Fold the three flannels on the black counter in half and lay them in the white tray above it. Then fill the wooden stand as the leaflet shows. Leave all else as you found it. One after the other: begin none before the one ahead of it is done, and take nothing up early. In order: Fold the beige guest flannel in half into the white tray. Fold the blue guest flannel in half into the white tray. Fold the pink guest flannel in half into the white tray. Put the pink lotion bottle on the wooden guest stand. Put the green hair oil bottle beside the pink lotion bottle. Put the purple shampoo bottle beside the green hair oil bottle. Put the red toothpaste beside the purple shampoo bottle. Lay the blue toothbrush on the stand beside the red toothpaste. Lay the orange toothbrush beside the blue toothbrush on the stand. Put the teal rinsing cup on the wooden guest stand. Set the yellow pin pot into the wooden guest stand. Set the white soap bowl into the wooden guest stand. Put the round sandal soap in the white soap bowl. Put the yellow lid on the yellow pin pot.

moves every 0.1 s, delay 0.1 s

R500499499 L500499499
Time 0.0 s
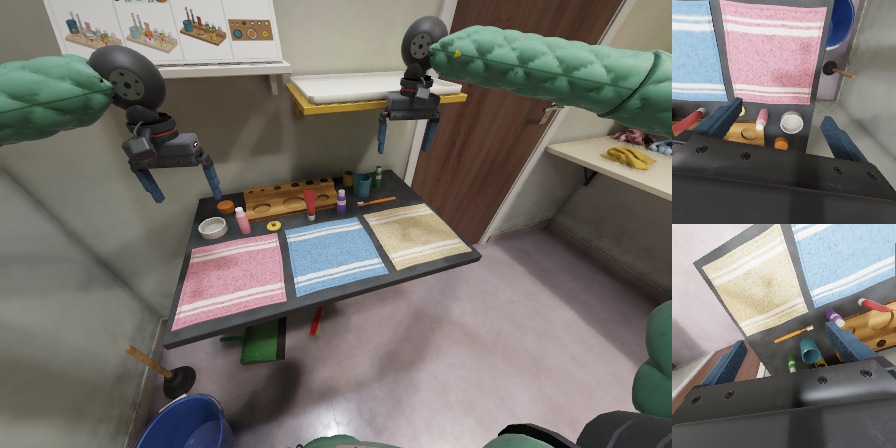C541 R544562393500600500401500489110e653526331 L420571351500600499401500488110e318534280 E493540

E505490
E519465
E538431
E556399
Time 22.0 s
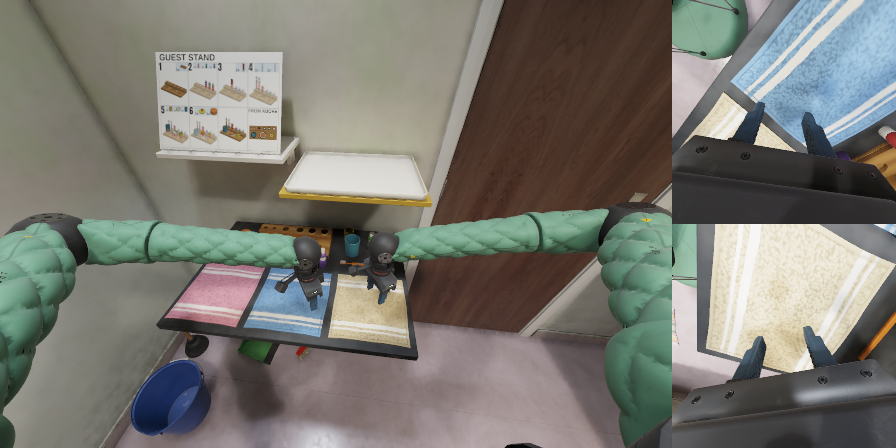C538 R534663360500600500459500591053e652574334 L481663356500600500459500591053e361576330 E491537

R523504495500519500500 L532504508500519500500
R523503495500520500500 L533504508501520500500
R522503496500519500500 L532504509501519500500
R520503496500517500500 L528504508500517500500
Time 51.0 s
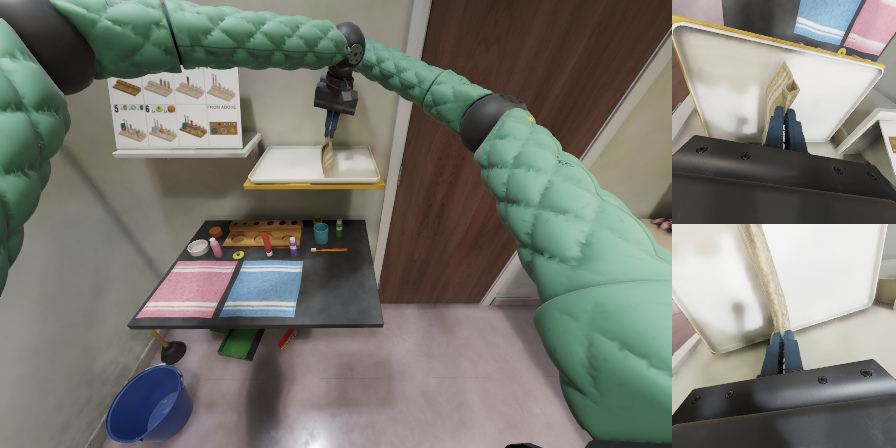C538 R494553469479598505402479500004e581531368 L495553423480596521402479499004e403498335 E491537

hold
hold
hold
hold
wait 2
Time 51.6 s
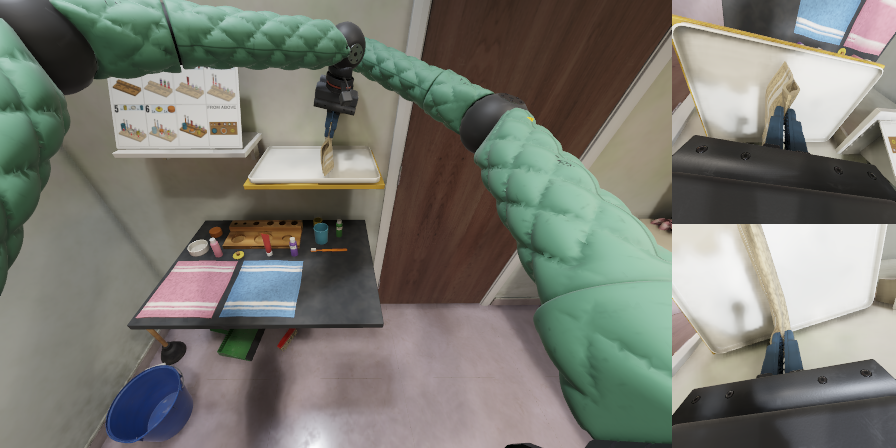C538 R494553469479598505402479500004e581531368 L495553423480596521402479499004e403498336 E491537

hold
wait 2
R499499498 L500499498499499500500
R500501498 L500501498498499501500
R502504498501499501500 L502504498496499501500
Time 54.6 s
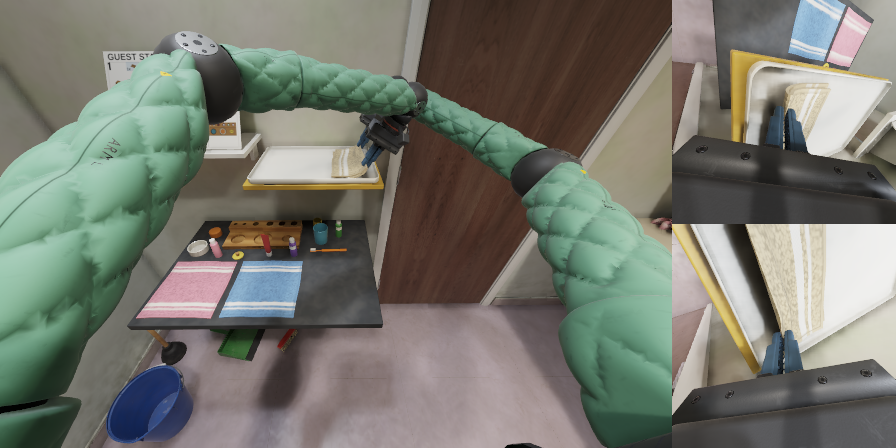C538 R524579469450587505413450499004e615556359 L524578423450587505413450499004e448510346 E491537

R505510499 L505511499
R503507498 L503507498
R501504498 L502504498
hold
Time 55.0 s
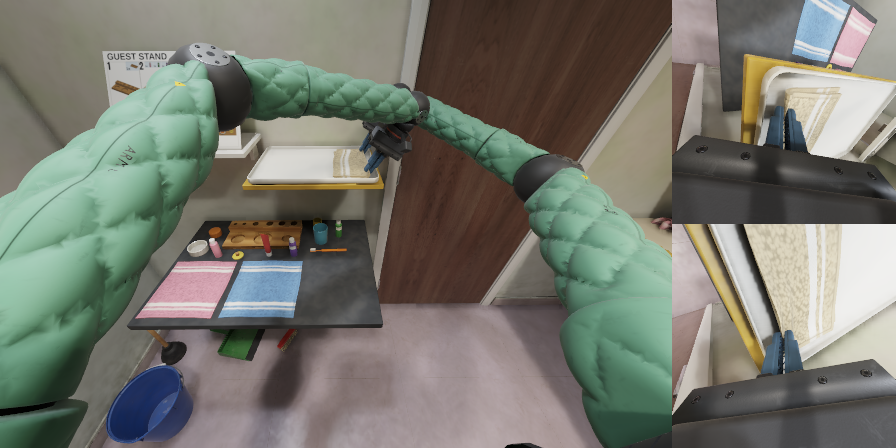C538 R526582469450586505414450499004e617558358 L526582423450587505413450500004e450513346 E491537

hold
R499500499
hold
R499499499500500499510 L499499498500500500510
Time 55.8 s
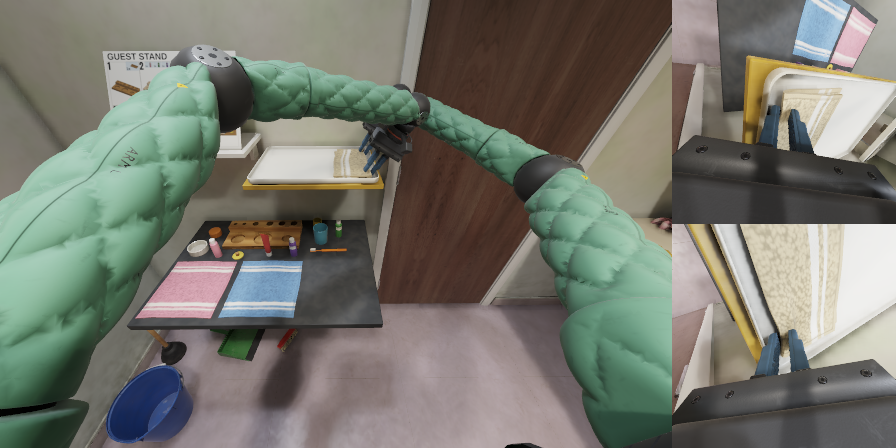C538 R526583469450587505413450499014e617558358 L526583423450587505413450500014e450513346 E491537

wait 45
L499498499
R501495498 L501495499
R503491498 L503491498
R505487498 L505487497
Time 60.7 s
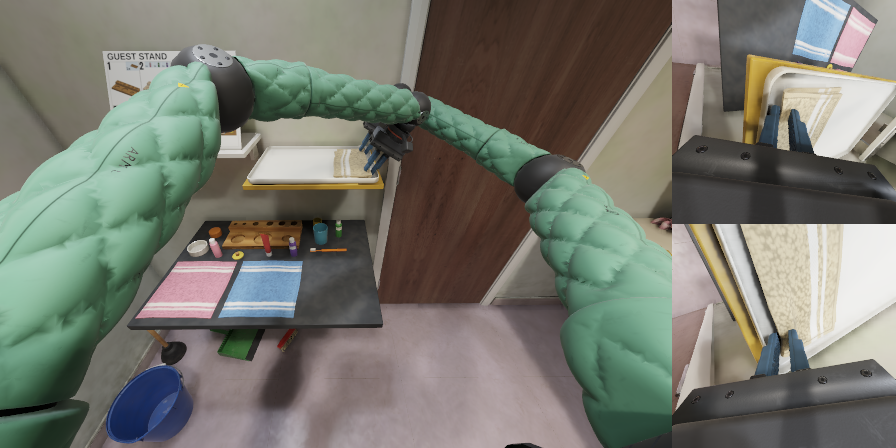C538 R526582469450587505413450499014e617558358 L527582423450587505413450500014e451513346 E491537

R507484497500500500504 L506484497500500500504
R509479497 L509479497
R510474497500500500508e493490503 L510475497500500500508
R508470497e491487504 L509472497e523499496
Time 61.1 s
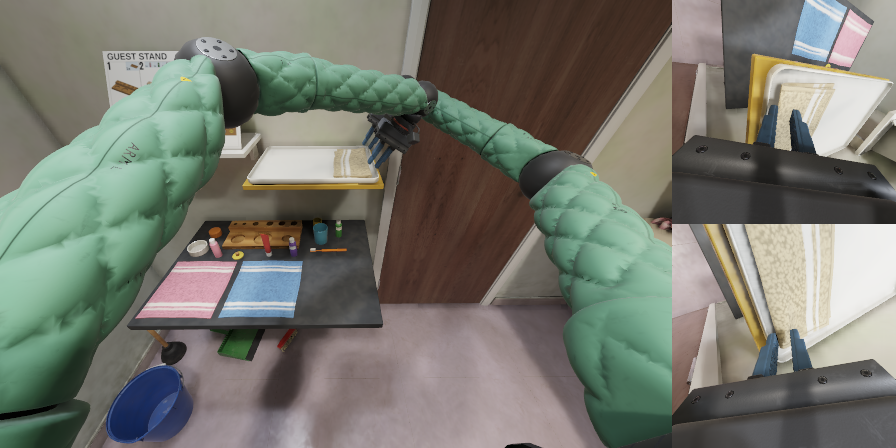C538 R530575469450586505413450499022e619556358 L530575423450587505413450500022e454511345 E491537

R506471497 L505472497
R501480498 L502480498501500500500
L499493498
hold
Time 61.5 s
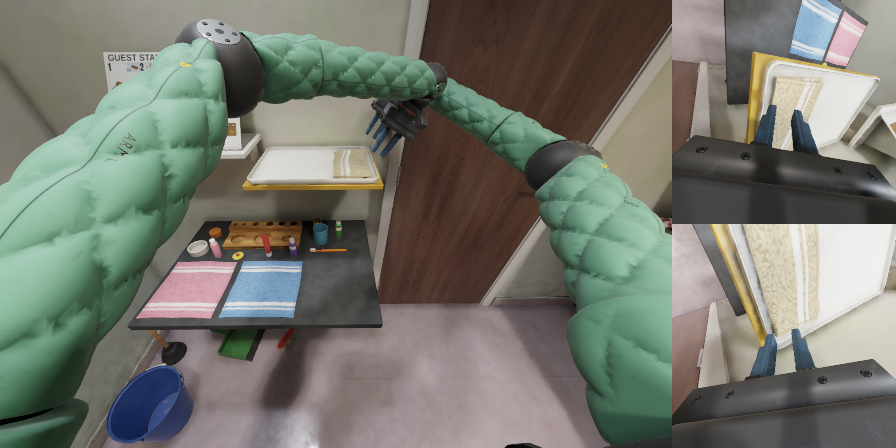C538 R532566469450586505413450499022e619550358 L533566423450586505413450499022e457507344 E491537

hold
hold
hold
R500496496 L499497496
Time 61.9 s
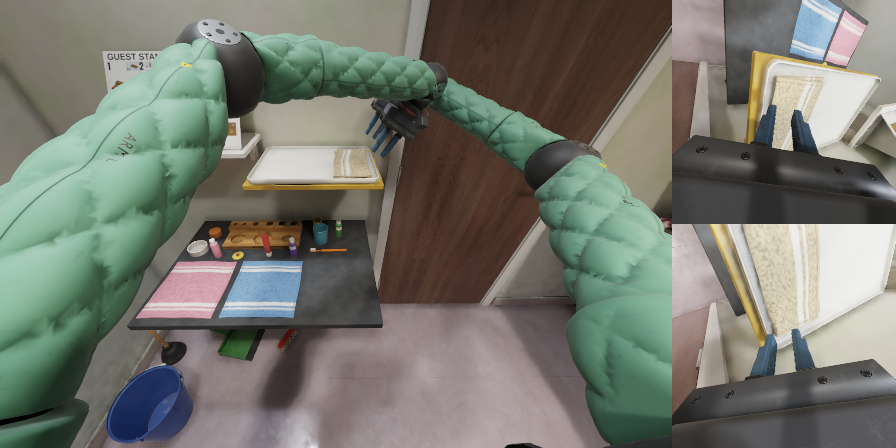C538 R532567469450586505413450499022e619550357 L533567422450586505413450499022e457507343 E491537

L499497496
R499497497
hold
hold
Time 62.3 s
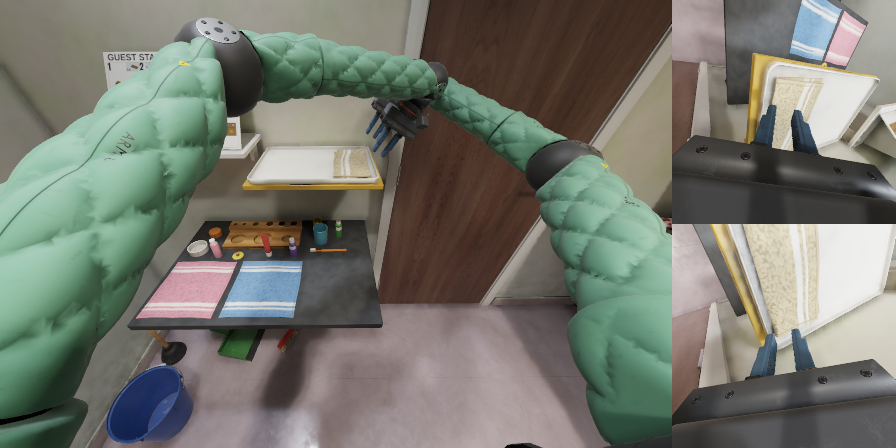C538 R532566468450586505413450499022e619550357 L533566422450586505413450499022e457506343 E491537

hold
R498497494500501498500 L496497494500501498500
R496495488500503497500 L491495488500503497500
R493491480499505494500 L483492480499505494500
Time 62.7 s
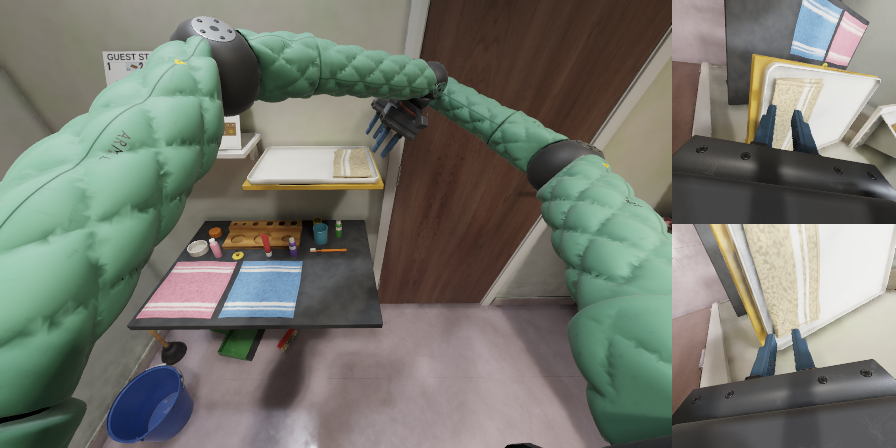C538 R532566466452587506412452501022e620549356 L531566420452587506412452501022e452505343 E491537

R491488472499507491500 L479490473499508491500e460495501
R489486465499510490500 L473487468498510489500e449493498
R489487460498512489503 L470487463497511489503
R490489459497513489500 L469490464497513489500
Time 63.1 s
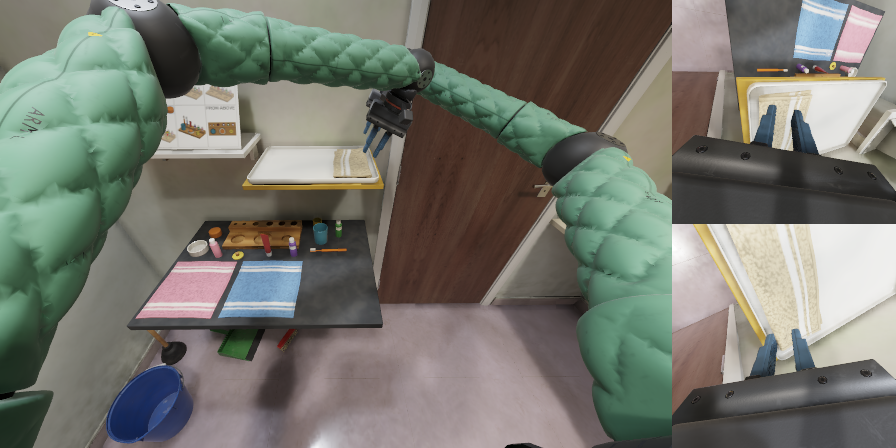C538 R528561453466593510408465515022e625544354 L521562408465593510408464514022e428499341 E491537

R491492459496514490504 L469493466496514490504
R492496459496516492500 L468496469496516492500e448509494
R492499459496517494500e504493496 L469499471496517494500e452510493
R493500456496517495500e504493496 L468500470495518495500e453514493
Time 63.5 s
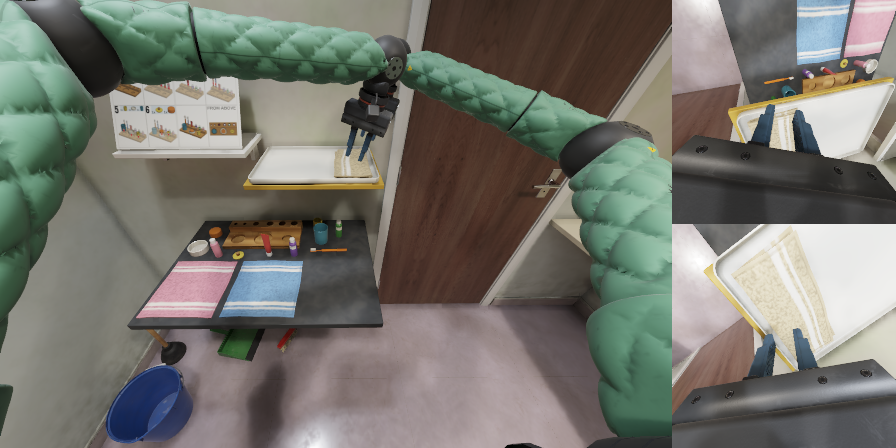C538 R525560437480597511410477537026e630539351 L509560395479597512410476537026e404499337 E491537

R492498455496517495503e502494498 L467500470495517495504e454516492
R492499456495518495500e500495499 L467500470495517494500
R491500457495518495500 L467500470495518494500
R490503457495518495500 L466503471495518495500
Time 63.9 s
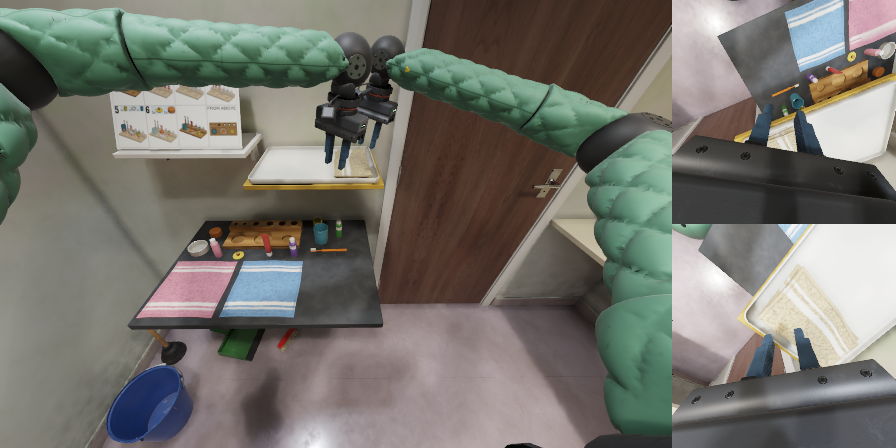C538 R523560421488599510420485557029e632536349 L497560385489599510419485557030e388503333 E491537

R489506458496517495500 L467506474496518496500
R486512460496517496500 L466513479496518497500e462524488
R483519463496517498503 L467519483496517498503e466525489
R481526464497517499500 L466527487497517499500e467528489
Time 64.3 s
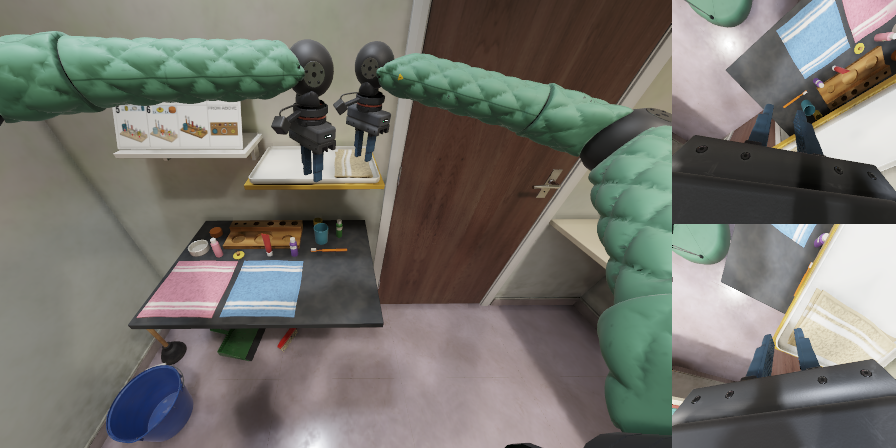C538 R518565405497600506436493577029e633534349 L484565376496600506436493577030e370510327 E491537

R479532465497517499504 L465532490497517499500
R477534466497517499500 L464534491497517499500
R476534467498518500500 L464534491498517499500
R476534467498518500500e485513511 L464535491498517500500
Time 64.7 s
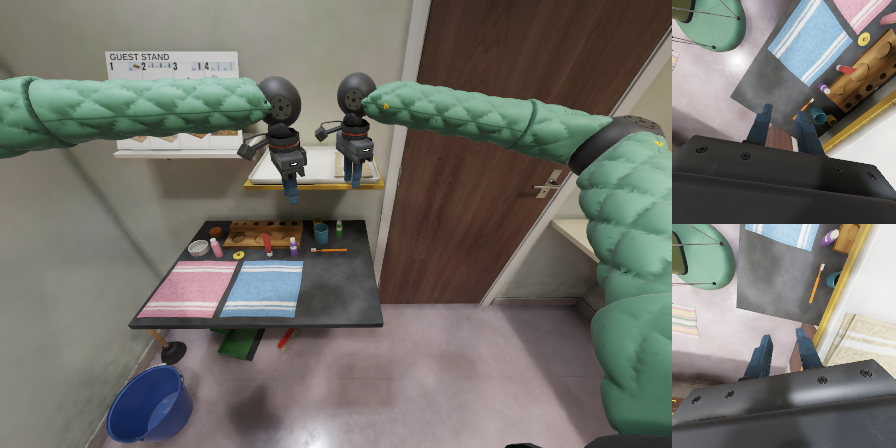C538 R510579391499600503457497590033e630537351 L469579372499600503458497590033e356522321 E491537

R477534468498516500500e484511511 L465535491498517500500
R476536474498513500500 L467536494498514500500
R476540480498511500500 L469539497499511500500e480526486
R475542488499509500500 L471543501499508500500e485525489
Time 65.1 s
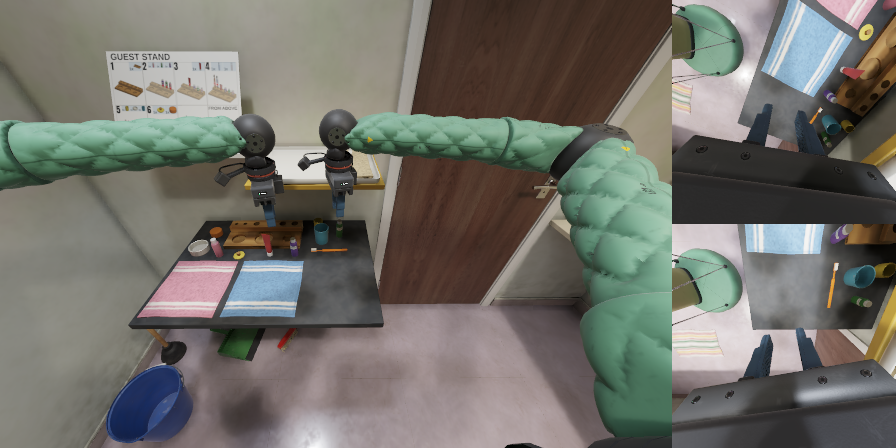C538 R500594379500600501479499598033e625542355 L455594370500600500479500598033e344534313 E491537

R475545494500507500500 L472544504500506500500e487525490
R474546498500505500500 L473546505500505500500
R474547498500504500500 L473546505500504500500
R474546499500504500500 L473547505500504500500
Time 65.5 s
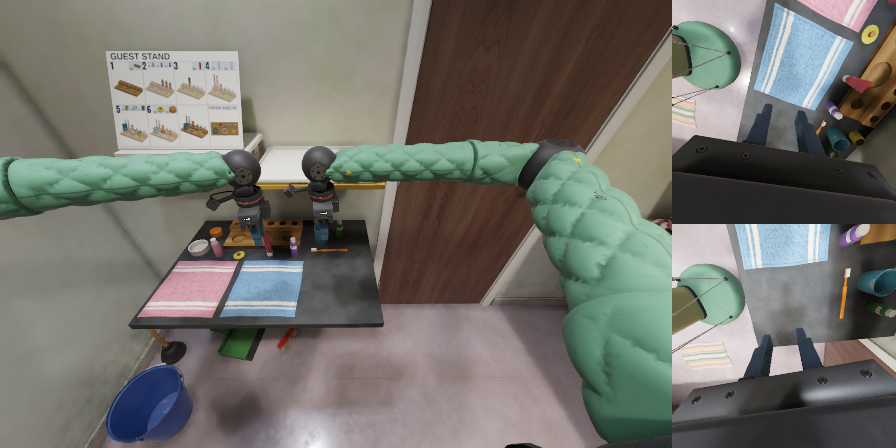C538 R489614377501600500488500599033e615550361 L444614371500600500488500599033e337543307 E491537

R474546499500504501500 L473546505501504500500e491524491
R474546499500503501500e471527510 L474546505501504500500e492522491
R475545499501503501500e470526509 L475544505500504501500e494522495
R476545499501504500500 L475545505500504501500
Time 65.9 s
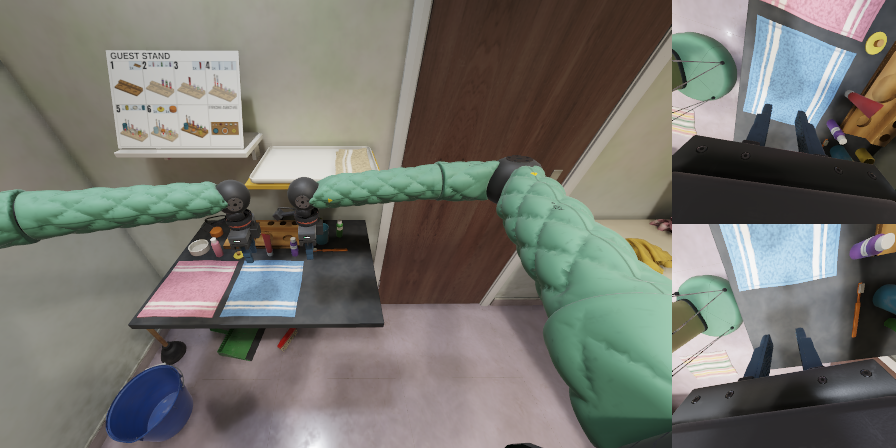C538 R478633377500600499493501600033e604561366 L432634374501600500494500600033e332553302 E491537

R476546499500504500500 L475545505501503500500
R477544500500503500500 L476544505501503500500e498521496
R478542502501502501500 L478542506e500518499
R481539503 L481538507e503516503
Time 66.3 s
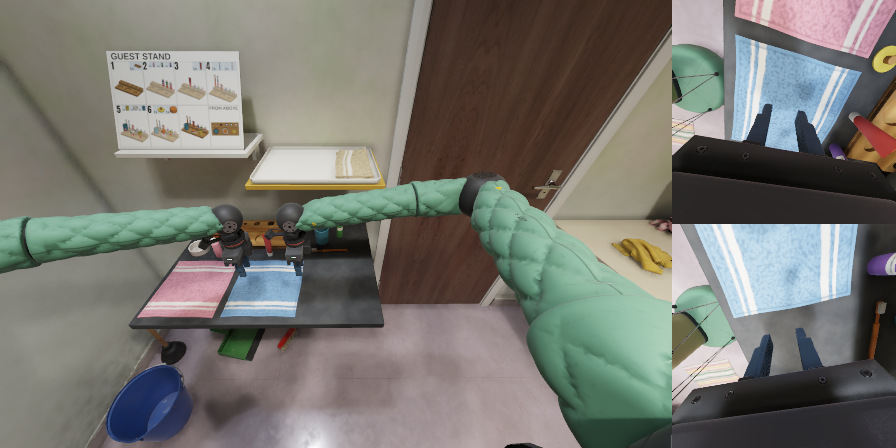C538 R468653377501600499498501600033e593572368 L422654377500600500499500600033e329562298 E491537

R484537503 L483536506500501500500
R486529505 L486530506
R488526503 L489526504
R492519502 L492518503
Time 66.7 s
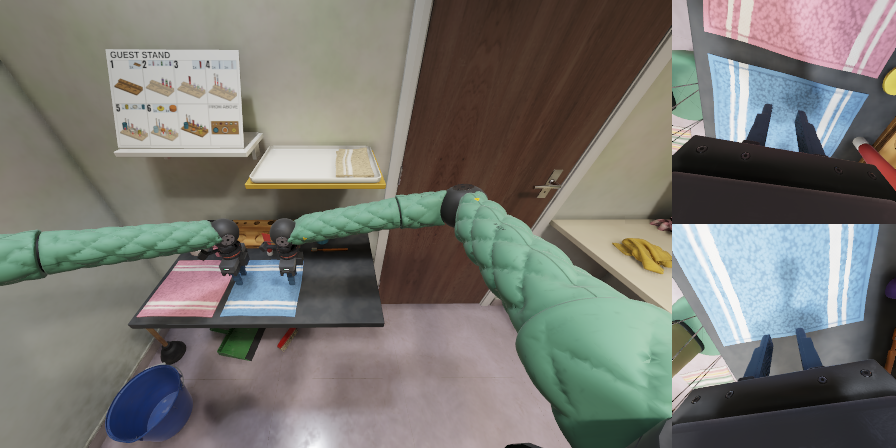C538 R461667379500600500499500600033e584581369 L415668380501600500500500600033e329567297 E491537

R495512501 L495511502
L499504501
hold
L501498499
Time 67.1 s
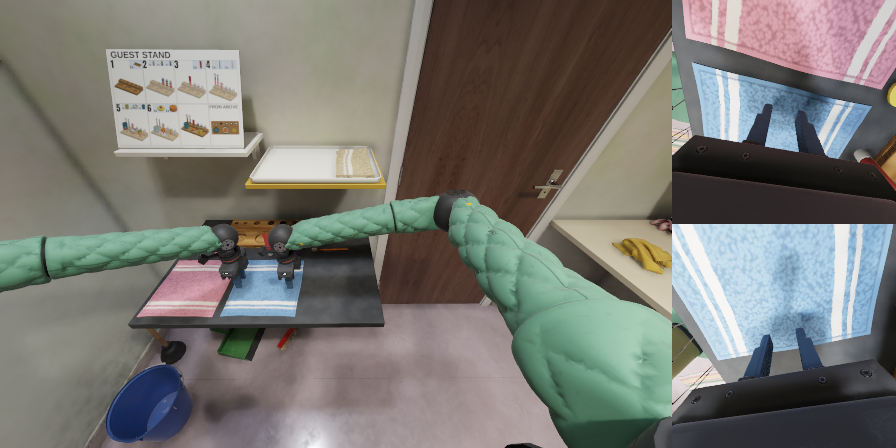C538 R459672380500600500499500600033e581584369 L413673381501600500500500600033e330570297 E491537

R501499499
hold
hold
R501499500 L502499500
R502500501 L503499501
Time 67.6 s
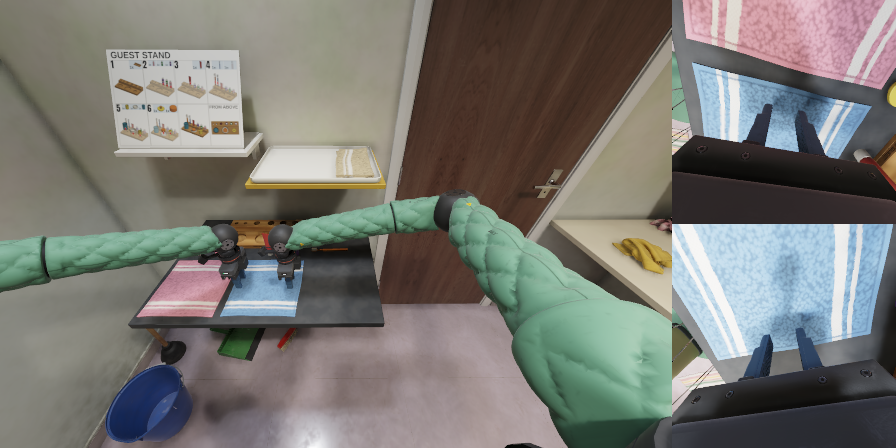C538 R459672380500600500499500600033e581584369 L413672381501600500500500600033e329570297 E491537

hold
hold
hold
R501502500 L500502500
